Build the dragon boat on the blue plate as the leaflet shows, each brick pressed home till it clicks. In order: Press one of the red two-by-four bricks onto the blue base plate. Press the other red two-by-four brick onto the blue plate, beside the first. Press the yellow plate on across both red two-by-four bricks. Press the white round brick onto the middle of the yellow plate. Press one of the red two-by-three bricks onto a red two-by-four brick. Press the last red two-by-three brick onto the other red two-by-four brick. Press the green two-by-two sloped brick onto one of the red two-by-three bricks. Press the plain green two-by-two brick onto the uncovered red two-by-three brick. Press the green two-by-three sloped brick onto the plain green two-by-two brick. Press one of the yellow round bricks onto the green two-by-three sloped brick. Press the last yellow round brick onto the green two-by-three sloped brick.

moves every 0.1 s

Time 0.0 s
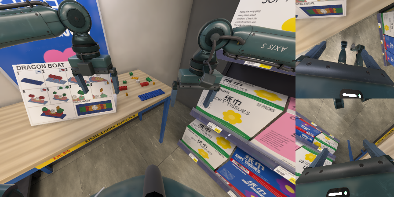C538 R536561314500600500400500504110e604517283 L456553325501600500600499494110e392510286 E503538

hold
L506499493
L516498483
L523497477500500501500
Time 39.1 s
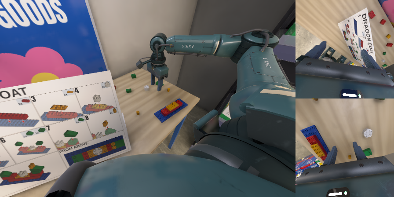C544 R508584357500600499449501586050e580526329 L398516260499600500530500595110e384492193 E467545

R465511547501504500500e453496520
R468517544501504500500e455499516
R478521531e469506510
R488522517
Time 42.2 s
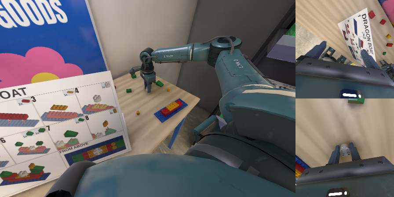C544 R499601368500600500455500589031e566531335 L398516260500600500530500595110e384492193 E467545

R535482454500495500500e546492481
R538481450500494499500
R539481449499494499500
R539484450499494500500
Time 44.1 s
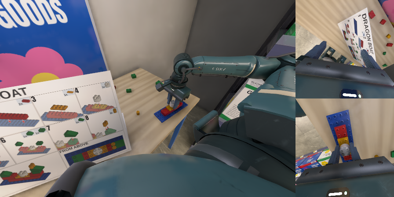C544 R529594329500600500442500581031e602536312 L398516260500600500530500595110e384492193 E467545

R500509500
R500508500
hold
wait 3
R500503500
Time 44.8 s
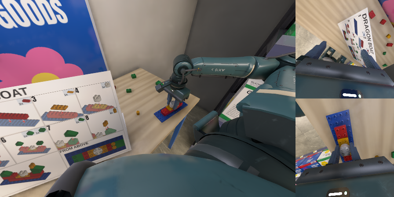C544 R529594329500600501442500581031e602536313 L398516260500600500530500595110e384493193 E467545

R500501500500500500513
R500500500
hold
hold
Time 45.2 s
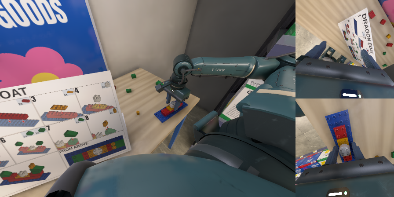C544 R529594329500600501442500581044e602536312 L398516260500600500530500595110e384492193 E467545

R500497500
R498485500
R495470502500499500506
R484458508499496500500
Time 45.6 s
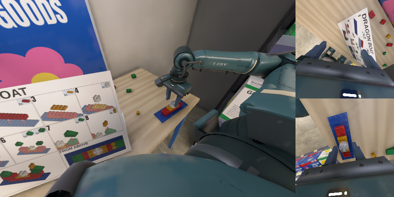C544 R527585330500600501441500580050e601535313 L398516260499600500530500595110e384492193 E467545

R471455514499492500500e471474525
R456467521500488500500
R447485525500486500500
R442501527500485500500
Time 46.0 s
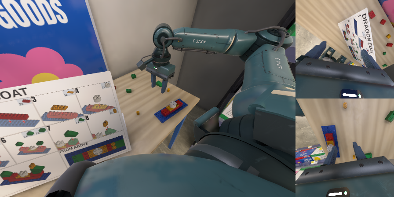C544 R507574339500600500427500568050e585524326 L398516260499600500530500595110e384493193 E467545

R441511528500485500500
R442516528500485501500e442495521
R443518528500485501500e442498516
R443518528501485500500
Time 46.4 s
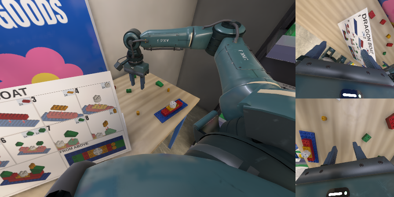C544 R482580351501600499414501550050e559522336 L398516260499600500530500595110e384493193 E467545

R443519528501485500500
R443519528501485501500
R444519528501485501500
R450517525501486500500
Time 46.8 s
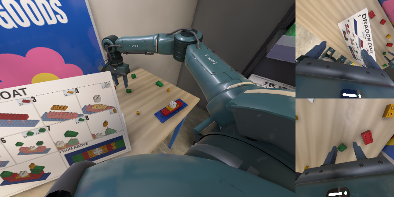C544 R458587363500600500405501530050e531527338 L398516260499600500530500595110e384493193 E467545

R455515522500488500500
R462513519500490500500
R470511516501492500500
R478509513501493501500
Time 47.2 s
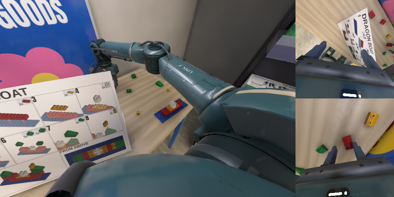C544 R442591370500600499401501516050e506534330 L398516260499600500530500595110e384493193 E467545

R487506508
R496503504501499500500
R500501502
hold
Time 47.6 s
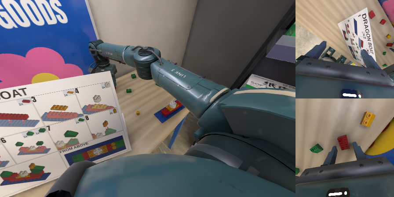C544 R440593372500600500401500514050e499536325 L398516260499600500530500595110e384493193 E467545

hold
hold
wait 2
R501511501500497500496
R501521501500496500500
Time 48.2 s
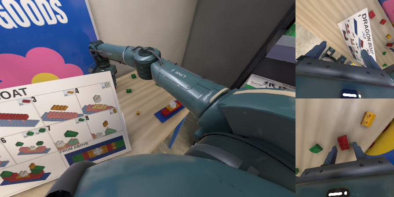C544 R440594372500600500401500512048e499537326 L398516260500600500530500595110e384493193 E467545

R501524501500497500500
R500519500
R500511500
R500503500
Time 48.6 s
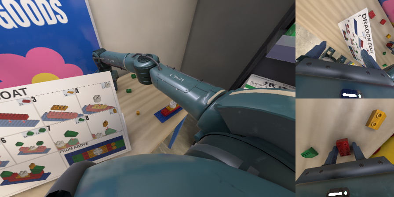C544 R440602372500600500400500509045e498541325 L398516260499600500530500595110e384493193 E467545

hold
R500502500500500500460
R500502500500500499460
R500502500500500499460
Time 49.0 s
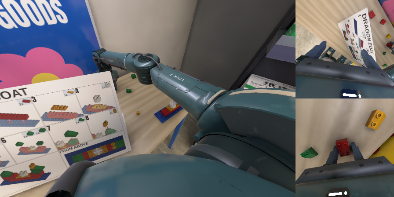C544 R440602372499600500400499509036e498541325 L398516260499600500530500595110e384493193 E467545

R502502500500500499464
hold
hold
hold
hold
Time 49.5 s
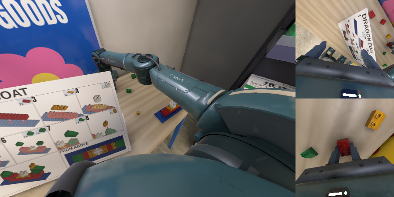C544 R440602372500600500400500509031e498541325 L398516260500600500530500595110e384493193 E467545

R508492496500502499500
R515482491500505500500
R523480486500507501500
R529486481500509500500
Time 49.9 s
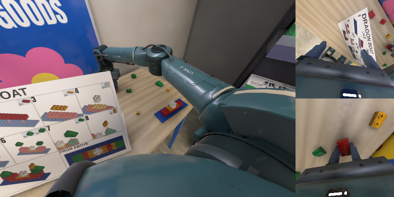C544 R446597369500600501401500515031e512535333 L398516260500600500530500595110e384493193 E467545

R532490479499510500500
R539491475499513500500e552482512
R547493470499515500500
R552495466499516500500
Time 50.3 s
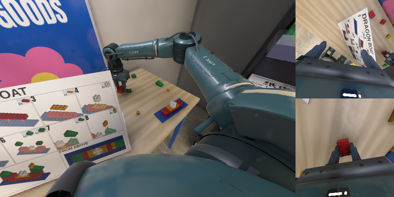C544 R462593358500600501406500533031e535528338 L398516260500600500530500595110e384492193 E467545

R554496465499517500500
R554497466500518499500
R555498465500518499500
R554498466499517500500
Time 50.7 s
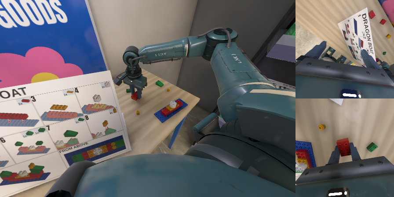C544 R486592342500600501417499556031e560526336 L398516260500600500530500595110e384492193 E467545

R554498466499517500500e554501483
R553500466499517499500e554502479
R552501466500517499500
R544504472500514499500
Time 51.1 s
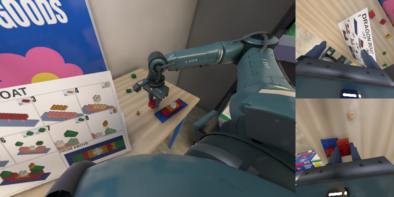C544 R509592327500600501434499575031e584528327 L398516260500600500530500595110e384492193 E467545

R532506480499510500500
R518506489499506500500
hold
R501500500
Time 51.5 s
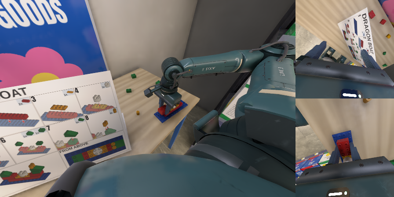C544 R518594322500600500442500581031e593532321 L398516260500600500530500595110e384492193 E467545

hold
hold
R500500500
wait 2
R502500500
R505500500
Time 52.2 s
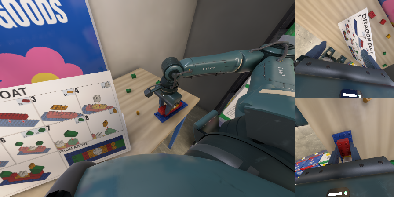C544 R518594322500600500442500581031e593532321 L398516260500600500530500595110e384492193 E467545

R504500500500499500500
R501501500
R500503500
R500505500
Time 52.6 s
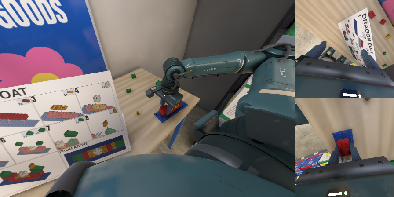C544 R519594322500600500441500581031e594533320 L398516260500600500530500595110e384492193 E467545

R500507500
R500508500
R500508499
hold
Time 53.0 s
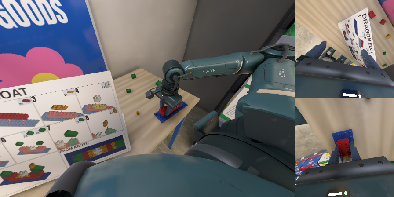C544 R519596322500600500441500581031e594533320 L398516260499600500530500595110e384492193 E467545

R500506499
hold
hold
R500503500
R500501500500500500513
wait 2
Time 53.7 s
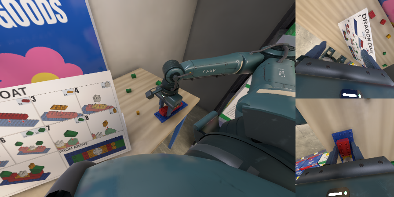C544 R519596322500600500441500581044e594533320 L398516260500600500530500595110e384492193 E467545

hold
R500497500
R500485500
R501471502
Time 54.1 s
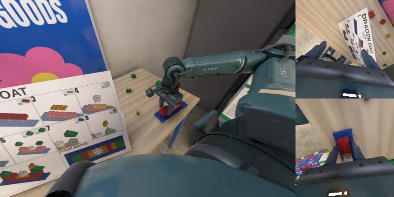C544 R519592322500600500441500581044e594533320 L398516260499600500530500595110e384492193 E467545

R503456505
R505445509
R507442514e500485497
R509442519e499485498
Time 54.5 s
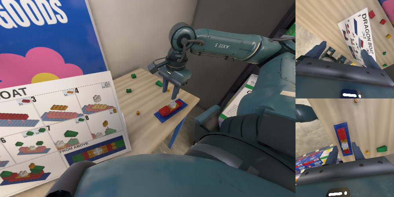C544 R522569326500600501441499581044e595528318 L398516260499600500530500595110e384493193 E467545

R512444524e498487499
R515447527e496487500
R517448531
R517451533e493482501
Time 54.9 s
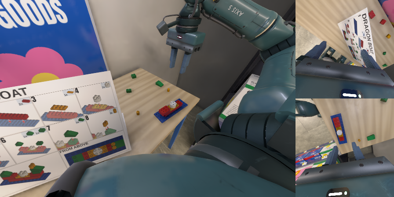C544 R528545339499600500441499580044e594523318 L398516260499600500530500595110e384492193 E467545

R516456532e494473496
R515461529500500499500e494465491
R515466526e494466490
R512473520e494473491
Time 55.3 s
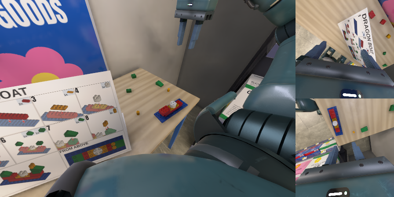C544 R535529350500600500441500581044e592510315 L398516260499600500530500595110e384493193 E467545

R507483513e495482494
R503493506
hold
R500501500
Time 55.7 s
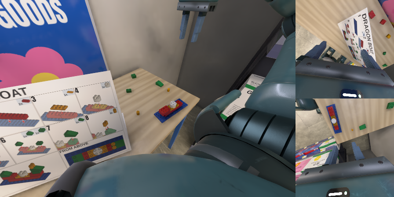C544 R536526353500600500441500581044e590505314 L398516260499600500530500595110e384492193 E467545

hold
hold
hold
B499500504
B498499511
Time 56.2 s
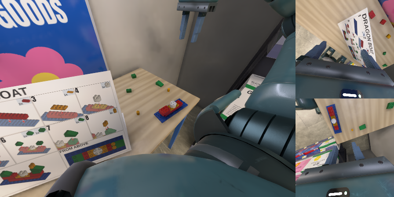C544 R536526353500600500441500581044e590505313 L398516260499600500530500595110e384492193 E467545

B497498519
B495498526
B494497533
B493496540
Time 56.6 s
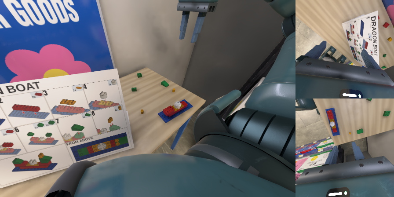C544 R536526353500600500441500581044e590505314 L398516260500600500530500595110e384492193 E467545

B493496546
B492495552
B490494558
B489494563
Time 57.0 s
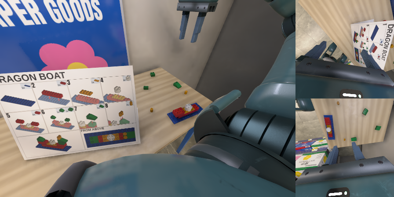C544 R536526353500600500441500581044e591505313 L398516260500600500530500595110e384492193 E467545

B489494567
B489493571
B488492575
B487492578
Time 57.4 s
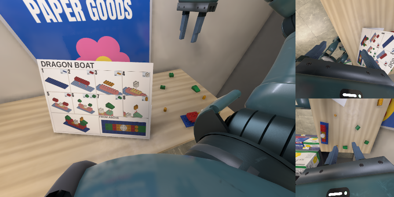C544 R536526353500600500441500581044e590505314 L398516260500600500530500595110e384492193 E467545

B487492580
B487492581
B487492583
B486492584
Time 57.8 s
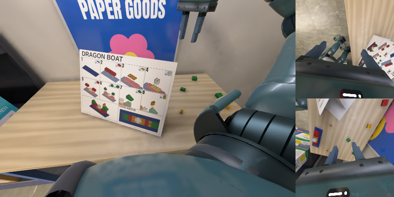C544 R536526353500600500441500581044e590505314 L398516260500600500530500595110e384492193 E467545

R500500500 B487492583
B487492583
B487492579
B487493577
